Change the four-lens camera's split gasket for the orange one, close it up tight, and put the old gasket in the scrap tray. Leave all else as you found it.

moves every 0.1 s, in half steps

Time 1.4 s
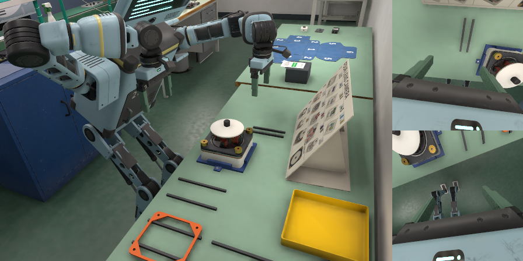C533 R464616469500600499449499414110e393553441 L555632518500600500449500414110e544590593

hold
B501498501
B504494503
B508489506
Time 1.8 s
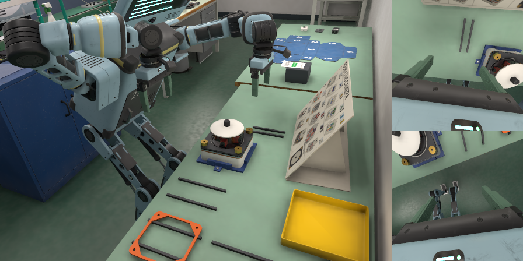C533 R464616468500600499450499414110e394553439 L556632517500600499450500414110e544590593

B512483510
B516477513
B519473515
B521470517
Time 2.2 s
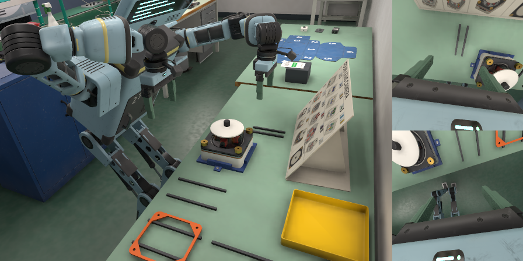C533 R469616457500600499453499412110e399553427 L559632510500600500453500412110e544590586

B523467519
B525465520
B525465519
B524466519
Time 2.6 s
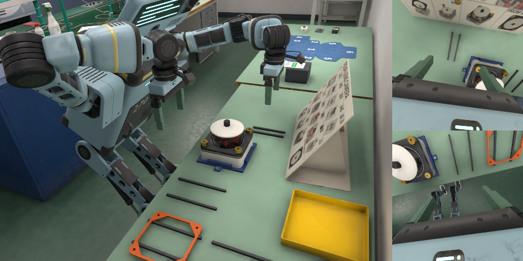C533 R478616442500600499459499409110e409553408 L564632500500600500458500409110e544590575

B523467519
B522469518
B520472516
B517476513
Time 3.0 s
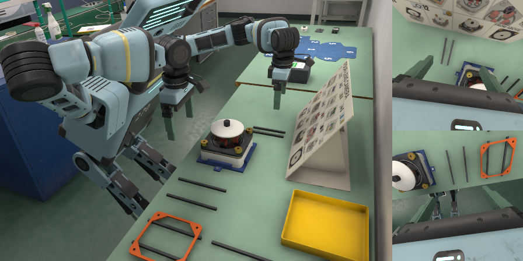C533 R486616429500600499463499407110e419553391 L568632492500600500463500407110e545590565

B513481511
B509486508
B505492505
hold
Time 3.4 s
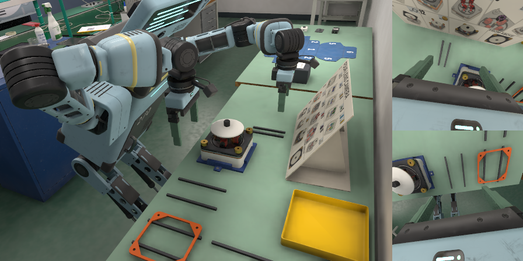C533 R489616424500600499465499406110e424553384 L570632488500600500465500406110e545590561

hold
hold
hold
hold
